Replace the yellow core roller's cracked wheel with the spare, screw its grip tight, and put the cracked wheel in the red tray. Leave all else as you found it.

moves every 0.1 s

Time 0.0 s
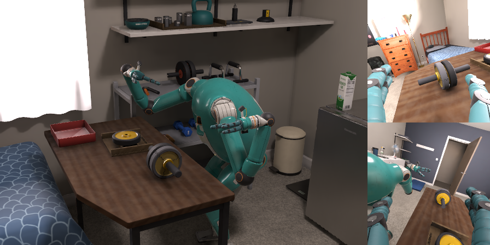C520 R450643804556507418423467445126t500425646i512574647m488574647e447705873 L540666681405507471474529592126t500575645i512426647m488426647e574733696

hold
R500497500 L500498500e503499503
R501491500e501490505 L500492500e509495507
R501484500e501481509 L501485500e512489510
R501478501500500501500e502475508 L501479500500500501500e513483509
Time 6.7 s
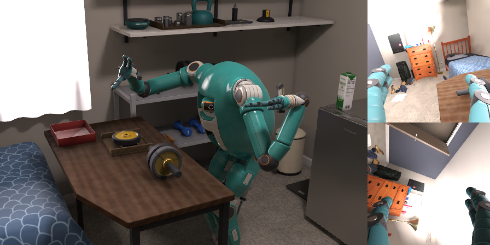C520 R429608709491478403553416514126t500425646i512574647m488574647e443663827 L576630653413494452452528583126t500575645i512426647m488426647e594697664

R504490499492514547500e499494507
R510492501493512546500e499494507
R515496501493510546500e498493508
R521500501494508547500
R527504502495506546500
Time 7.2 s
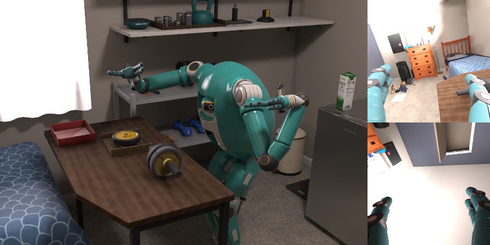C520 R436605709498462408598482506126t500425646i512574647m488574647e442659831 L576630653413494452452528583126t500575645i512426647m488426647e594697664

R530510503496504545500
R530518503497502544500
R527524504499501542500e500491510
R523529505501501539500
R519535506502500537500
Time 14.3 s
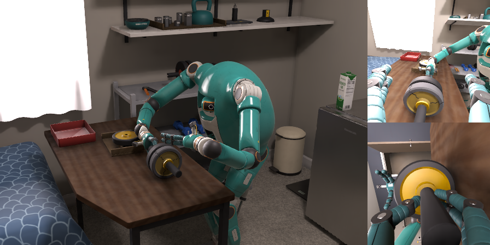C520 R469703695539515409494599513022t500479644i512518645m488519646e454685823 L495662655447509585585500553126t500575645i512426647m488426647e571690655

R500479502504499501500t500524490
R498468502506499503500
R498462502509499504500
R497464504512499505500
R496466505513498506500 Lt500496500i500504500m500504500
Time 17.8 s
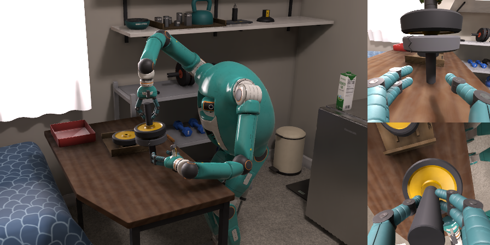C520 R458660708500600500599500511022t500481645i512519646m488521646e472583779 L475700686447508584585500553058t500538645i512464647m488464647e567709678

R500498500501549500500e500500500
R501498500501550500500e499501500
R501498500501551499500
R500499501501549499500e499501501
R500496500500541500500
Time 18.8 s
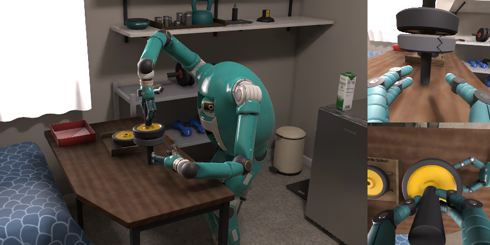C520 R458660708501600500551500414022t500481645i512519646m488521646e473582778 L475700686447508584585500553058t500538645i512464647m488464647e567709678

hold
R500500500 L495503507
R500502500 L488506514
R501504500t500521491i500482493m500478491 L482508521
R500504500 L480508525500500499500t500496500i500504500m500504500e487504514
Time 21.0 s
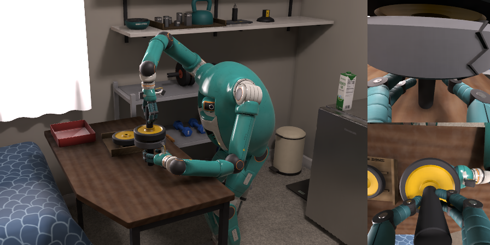C520 R460661704500600500552500414022t500482644i512519646m488521646e474585775 L463704703447509584585500553043t500531645i512471646m488471646e559712687

L495497501i500504500m500504500
Lt500496500i500504500m500504500
R500506500 Lt500496500i500504500m500504500
L500500500i500504500m500504500
Lt500496500i500504500m500504500
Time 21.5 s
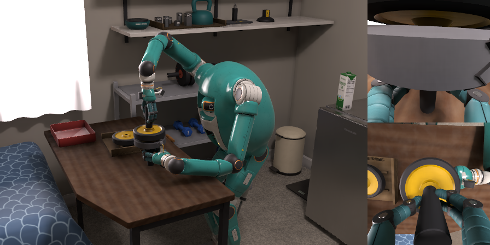C520 R459661704500600500551500414022t500482644i512519646m488521646e474585775 L461703703447509584585500553031t500525645i512477646m488477646e558711687

Lt500496500i500504500m500504500
R500506500500499499500t500518493i500482492m500477490 Lt500500501i500500501m500500501
R500506500500494499500 Lt500491497i500507498m500507498
R500506500500488500500 Lt500482493i500514495m500514495
R500505500499482500500 Lt500475489i500520492m500520492
R501505501499476499500 Li500518493m500518493
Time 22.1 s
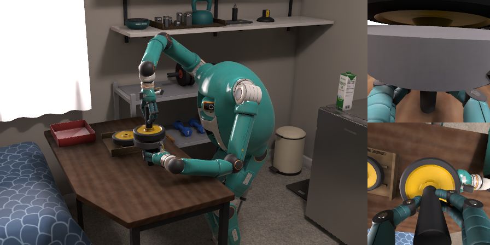C520 R459661704500600500561500421022t500481644i512519646m488521646e473586775 L461703703447509584585500553026t500523645i512479646m488479646e558711687

R500505501500470499500 Lt500475489i500518494m500518494
R500505500500465499500
R500505500499460499500
R500505501499458500500
R500505501500472500500 Lt500479490i500515494m500516494
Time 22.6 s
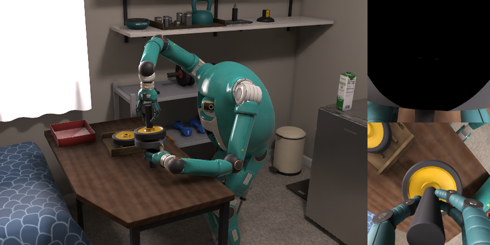C520 R459662704500600499598500478022t500480645i512518645m488520645e468589777 L461703704447509584585500553000t500507639i512491643m488491642e558712687

Lt500490496i500511496m500510497
Lt500494499i500509498m500508498
R501504501501499499500 Lt500494499m500508498
Lt500492498i500508498m500509497
Lt500490497i500509497m500511496
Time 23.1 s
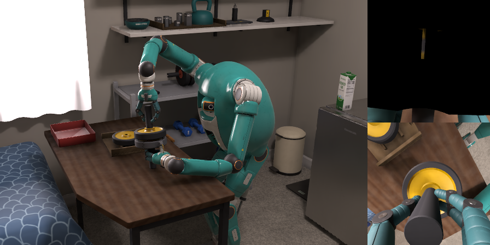C520 R459662704500600499599500487022t500480645i512518645m488520645e467590777 L461703704447509584585500553000t500504640i512496643m488496642e558711687

Lt500490496i500510496m500511495
Lt500489495i500511496m500513494e506496488
Le513491476
Lt500489495m500514493e514487471
Lt500488495i500511495e513486471
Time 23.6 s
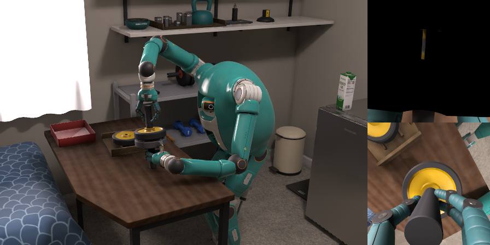C520 R459662704500600499599500487022t500480645i512518645m488520645e467590777 L461703704447509585585500553000t500503641i512497644m488497643e562708679

L500499499m500514492e511484471
Li500512495m500515492e509482472
R500503501 L500499498e508481473
L500500498t500487494m500516491e505485481
Le503493491
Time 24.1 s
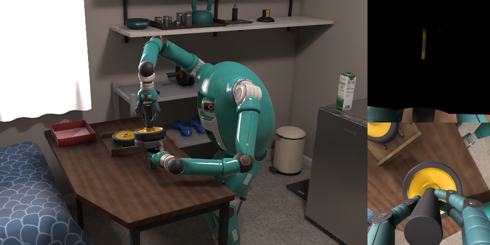C520 R459662704500600499599500487022t500480645i512518645m488520645e467590777 L461703704447509585585500553000t500504642i512497644m488498643e566700665

Lm500516491
hold
Rt500521492i500484494m500480492 Lm500517490
R501503501501500500500 Lt500489495i500510496m500515492
Lt500495498i500504498m500506497
Lt500501500i500499500m500499500
Lt500502500i500498500m500498500
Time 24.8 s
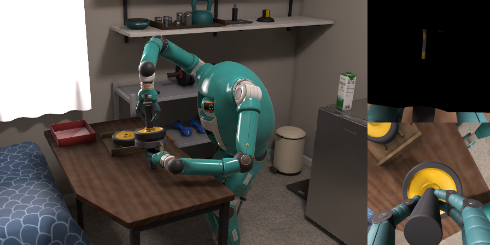C520 R459662704500600499599500487022t500480645i512518646m488520645e468590777 L461703704447509585585500553000t500505642i512495645m488496643e566699665

Lt500503500i500497500m500497500
Lt500504500i500496500m500497500
Lt500513502i500487501m500488502
Lt500525502i500479502m500478503
Lt500526502i500477502m500476503
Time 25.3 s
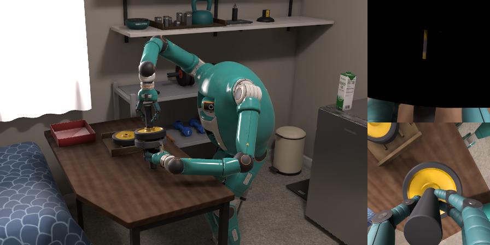C520 R459662704500600499599500487022t500480645i512518646m488520645e468590777 L461703703447509584585500553025t500523645i512480646m488482646e566699664

Lt500517501i500482501m500481502
hold
Lm500494500
hold
L500500499t500501500i500499500
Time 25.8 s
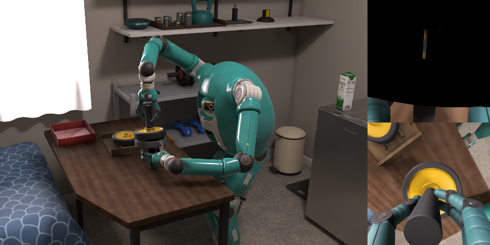C520 R459662704500600499599500487022t500480645i512518646m488520645e467590777 L461703703447509584585500553051t500534645i512467647m488466647e566699664

L501500499
hold
hold
L500500499
hold
L501500497
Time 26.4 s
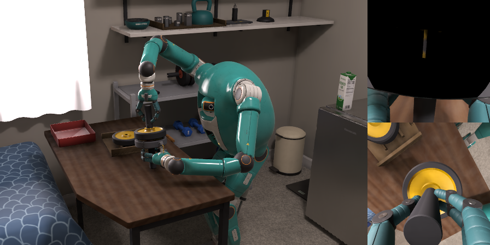C520 R459662704500600499599500487022t500480645i512518646m488520645e467590777 L461703703447509585585500553052t500535645i512467647m488466647e566699664

L503499494
R502503498 L505499490
R503503494 L506499487
R505504490 L507500485
R507504487 L507500485500499500500t500498500i500503500m500502500e505502502
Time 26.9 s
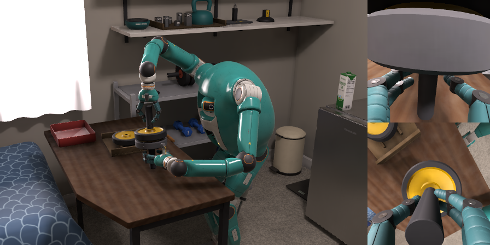C520 R460662701500600499599500487022t500480645i512518646m488520645e469591775 L464703697447509584585500553052t500535645i512467647m488466647e568698663

R508504486 L506500487t500497500m500503500e503504504
R509504486 L505500490t500499500i500502500m500502500e502502502
R507505488 L503500494t500496499i500503499m500503499
R506505491 Lt500490498i500508498m500508498
R504505495i500483492 Lt500499500i500501500m500501500
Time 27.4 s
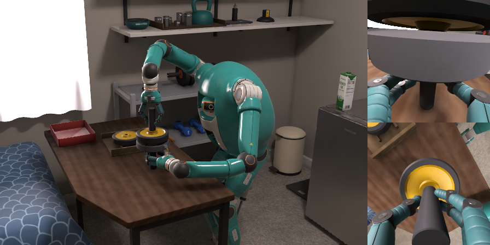C520 R464661695499600500599501487022t500481644i512518646m488520646e473594768 L466703693447509584584500554039t500528644i512473646m488472645e570699664

L499499500
Li500496501
Lt500502501
Lt500498500i500502500m500502500
L499501501t500496500i500505500m500505500
R501505500 L498503502t500495500
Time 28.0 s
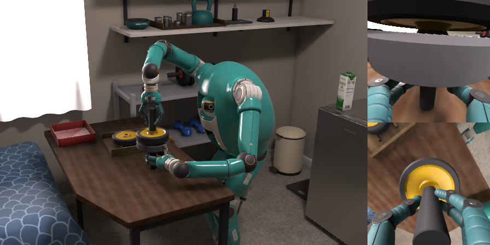C520 R464662694499600500599501487022t500481644i512518645m488520646e473594768 L466703693447509584584500554040t500529645i512473646m488472646e570699664

R501506500 L498502502t500496500i500505500m500505500
Lt500496500i500505500m500504500
Lt500496500i500505500m500504500
Lt500496500i500505500m500504500
Lt500496500i500505500m500504500
Lt500501500i500499500m500501500
Lt500492498i500506498m500505499
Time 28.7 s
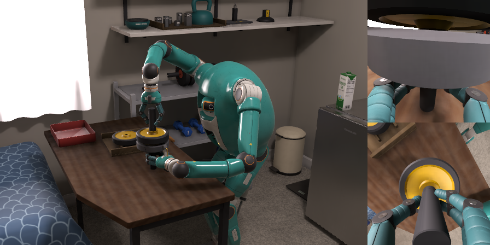C520 R464662694499600500599501487022t500481644i512518645m488520646e473594768 L465703694447509584584500554027t500523645i512479646m488479646e569699664

Lt500483494i500513495m500512496
Lt500474489i500521492m500519493
Rt500519493i500483493m500478490 Lm500519493
Li500521493m500519493
hold
Lm500519493
R501505500500495499500 Lt500476489
R501505500500489499500
R500505501500482499500
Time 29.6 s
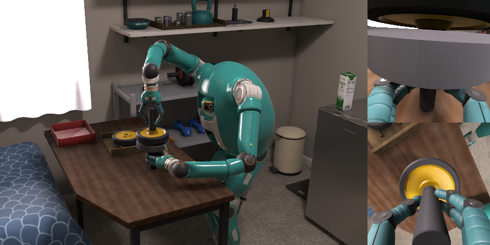C520 R464662694499600499600501494022t500481644i512518645m488520646e473594768 L465703694446509584584500554025t500522645i512480646m488479646e569699664

R501505501500476498500
R501505500500471498500
R501505500500466499500
R501505501500460499500
R501505501500457499500
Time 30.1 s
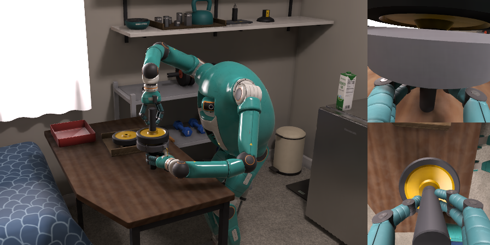C520 R464662694499600499583501555022t500480644i512518645m488520646e470597769 L465703694446509584584500554025t500522645i512480646m488480646e569699664

R501505501500469499500
R501505501501487499500
hold
R501505501501499499500
R501505501501498499500
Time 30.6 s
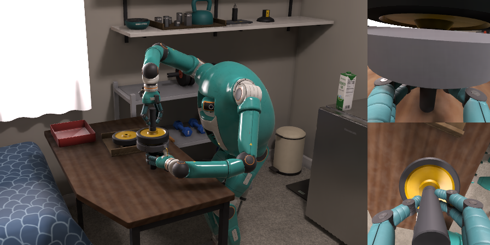C520 R464662694499600499571501570022t500480644i512518645m488520646e469598769 L465703694446509584584500554025t500522645i512480646m488480646e569699664

R501505501501486499500
R501505501501470499500
R501505501501458499500e497507499
R501505502500452499500e495507499
R501505502500448499500e494509499
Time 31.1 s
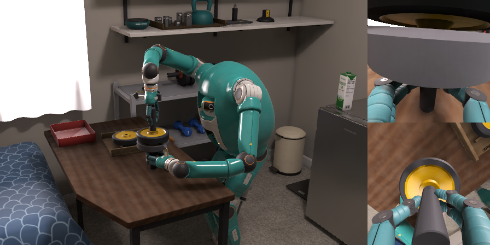C520 R464662694500600498513502599022t500480644i512518645m488520646e467600769 L465703694446509584584500554025t500522645i512480646m488480646e569699664

R500505502500447500500e494509499
R500505501500448500500e495509499
R500505501501448500500e496509499
R500505502501447500500e497510498 Le500500499
R500505501501447500500e497511498
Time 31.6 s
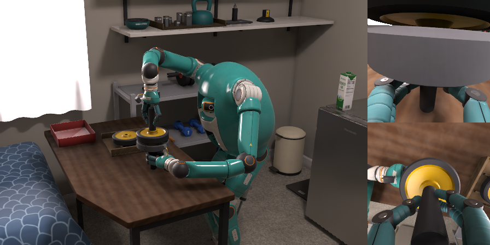C520 R464661694501600499425501566022t500480645i512518645m488520646e465604769 L465703694446509584584500554025t500522645i512480646m488480646e569699664

R500505501500447501500e496509500 L500501499
R500505501500448501500e497508498 L500501499
R500505502500447500500e497507499
R499505501500447500500
R498505501500448501500
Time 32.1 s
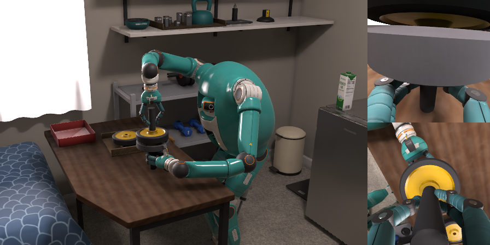C520 R464661694501600499403501475022t500480645i512518645m488520646e463607770 L465703694446509584584500554025t500522645i512480646m488480646e569699664

R499505501500448501500
R500505500500448501500
R499507500500448501500t500516495i500486495m500481492
R499507500500451501500t500507498i500494498m500492497
R499507500499458501500t500499500i500501500m500501500
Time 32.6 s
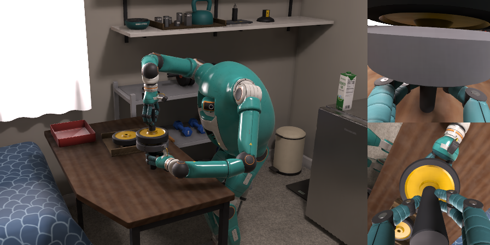C520 R464662694500600500461500408023t500479645i512518645m488520645e463610769 L465703694446509584584500554025t500522645i512480647m488480646e569699664

R499507500500473500500t500498500i500502500m500502500
R499506501500489500500t500497500i500503500m500503500
Ri500503500m500503500
hold
Rm500501500
hold
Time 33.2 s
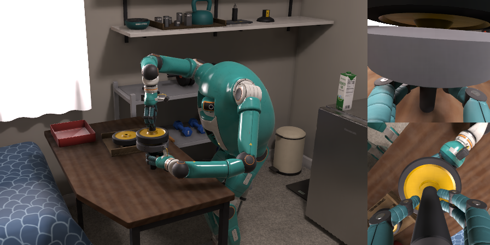C520 R464663694500600500477500403030t500476645i512523645m488524646e462612769 L465703694446509584584500554025t500522645i512480647m488480646e569699664

R499500499500502500500
R498499498501509500500
R497498498501519500500
R498498498501531500500t500499500
R500500499500540500500e502493500
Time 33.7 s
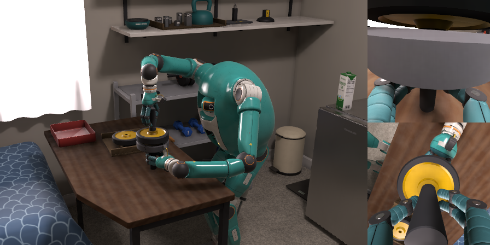C520 R463662694500600500444500417031t500475645i512523645m488524646e463611768 L465703693447509584584500554025t500522645i512480647m488479646e569699664

R500500500500547500500
R500500500501552500500
R500500500501554500500
R500500499501554500500t500501499
R499500500501554500500
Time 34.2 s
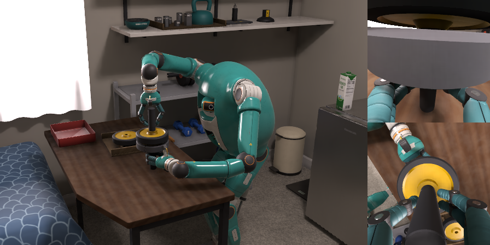C520 R463662694500600500400500501032t500474645i512523645m488524646e464608768 L465703693446509584584500554025t500522645i512479647m488479646e569699664

R500501500501554500500t500502499
R500500500501554500500t500502500
R499500500501554500500e504491501
R499500500501554500500
R500500500501553500500
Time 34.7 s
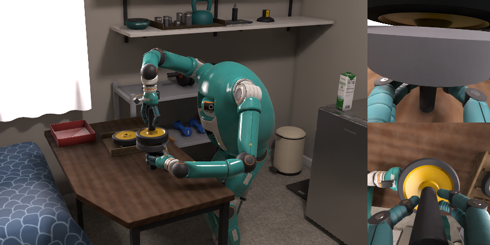C520 R463662694500600500447500585031t500475645i512523645m488524646e466605768 L465703694447509584584500554025t500522645i512480647m488479646e569699664

R500500500501554500500
R500500500501555500500
R500500500501554500500
R500500500501554500500t500499500
R500501500501553500500i500501500
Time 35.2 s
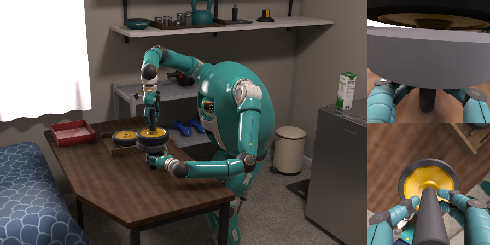C520 R463662694500600500536500593030t500476645i512523645m488524646e468601768 L465703694447509584584500554025t500522645i512480647m488479646e569699664

R500501500501554500500t500498501i500502501m500501501e507491498
R500500500501554500500
R500500500501553500500
R500500500501554500500
R500500500501554500500
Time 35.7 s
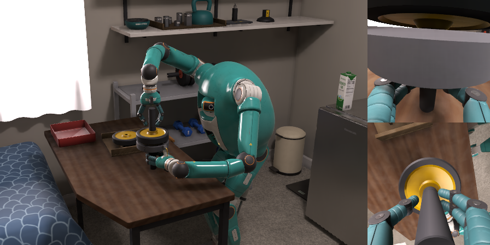C520 R463662694500600500600500509034t500474646i512524646m488525646e471597768 L465703694447509584584500554025t500522645i512480647m488479646e569699664

R500500499501553500500
R500501500501554500500t500505500i500496500m500495500
R500500500501554500500
R500500500501551500500t500505500m500495500
R499500500501543500500t500505500i500502500m500495500 Lt500476490i500521491
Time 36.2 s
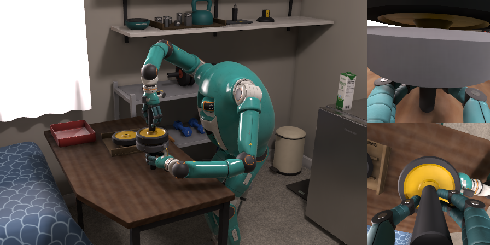C520 R463663694500600500563500423026t500478646i512522646m488521647e475594767 L465703694447509584584500554025t500522645i512479647m488479646e569699664

R499500500500525500500t500503499i500499500m500498500e506495498
R500500500500497500500t500512495i500491497m500492497
R500500500499473500500t500519491i500482494m500486494
R499500500499456500500t500515494i500485496m500489496
R500499500499447500500i500485496m500489497
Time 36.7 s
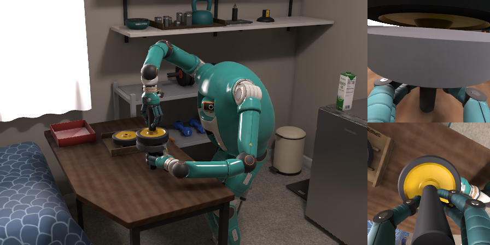C520 R463663694500600500586500448022t500481645i512522646m488519646e474594767 L465703694447509584584500554025t500522645i512480646m488479646e569699664

R500499500499444500500
R500499500499445500500
R500499500499445500500
R500499500499444500500
R500499500499444500500e496505500
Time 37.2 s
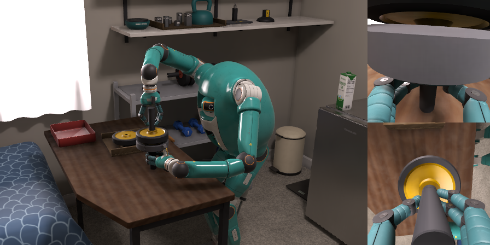C520 R463663694501600500592500539022t500481645i512522646m488518646e470599768 L465703694447509584584500554025t500522645i512480646m488479646e569699664

R500499500499445500500
R500499500499445501500t500513495i500487496m500491497
R499499500499445500500
R499499500499445500500
R500499500499445500500
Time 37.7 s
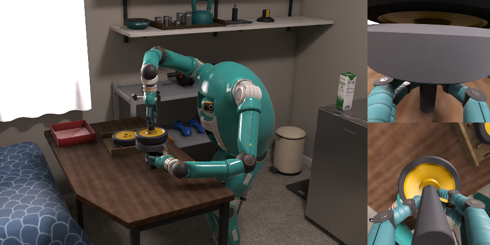C520 R463662694500600500503500600023t500481645i512522646m488518646e467602768 L465703694446509584584500554025t500522645i512479646m488479646e569699664

R500500500499445500500
R500499500499444500500e497505501
R500499500499444500500
R500499500499444500500t500515494i500485495m500490496
R500499500499444500500
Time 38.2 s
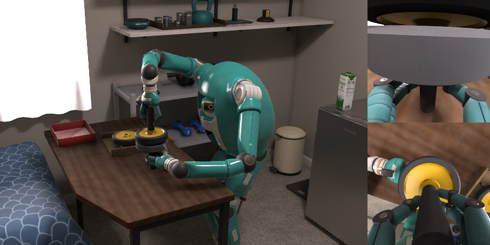C520 R463662694500600500415500552022t500481645i512522646m488518646e465606768 L465703693446509584584499554025t500522645i512479646m488479646e569699664

R500499500499445500500
R499499500499445500500t500513496i500487496m500492497
R500499500499445500500t500514495i500486496m500491497e499502500
R500499500499444500500t500516494i500485495m500489496
R500499500499444500500t500518492i500484494m500488495
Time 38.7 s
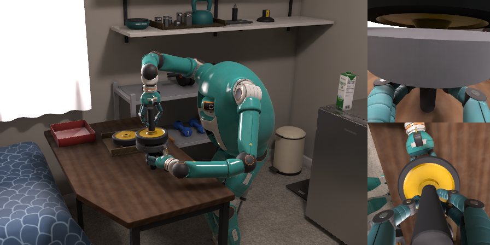C520 R463662694500600500412500453022t500480645i512521646m488518646e464609769 L465703693446509584584499554025t500522645i512479646m488479646e569699664

R500499500499445499500t500519492i500483494
R500499499499447500500t500511496i500490497m500493498
R500499499499451500500t500502500i500498500m500499500
R500499500499462500500t500499500i500501500m500501500
R500500500500481500500t500498500i500503500m500503500
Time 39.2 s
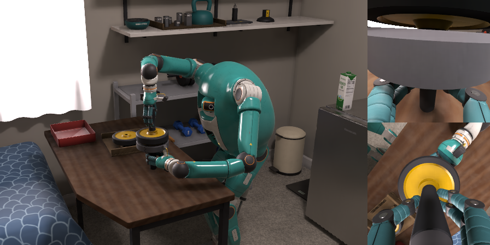C520 R463662694500600500476500403026t500478646i512523647m488519646e463612768 L465703693446509584584500554025t500522645i512479646m488479646e569699664

R500500500t500497500i500504500m500504500
Rt500497500i500504500m500505500
R500500500500500500500t500497500i500501500m500503500
hold
R500500500500504500500m500502500
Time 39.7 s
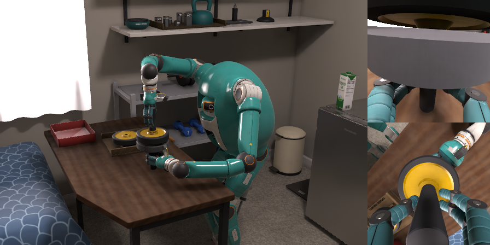C520 R463662694500600500477500403033t500474646i512526647m488523646e463612768 L465703694447509584584500554025t500522645i512479646m488479646e569699664

R500500500500519500500m500502500
R500500500501536500500t500499500m500502500
R499500500501547500500e502494501
R500501500501553500500
R500500500501555500500i500501500
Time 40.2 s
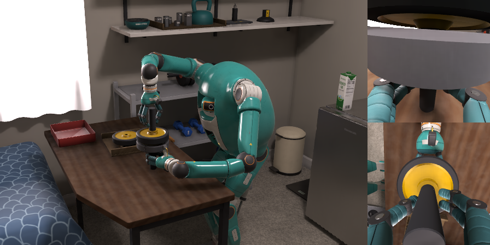C520 R463662694500600500416500446035t500473646i512525647m488525646e464610768 L465703694447509584584500554025t500522645i512479646m488479646e569699664

R500500500501555500500
R499500500501556500500
R500500500501556500500
R500500500501555500500e504490501
R500500500501555500500
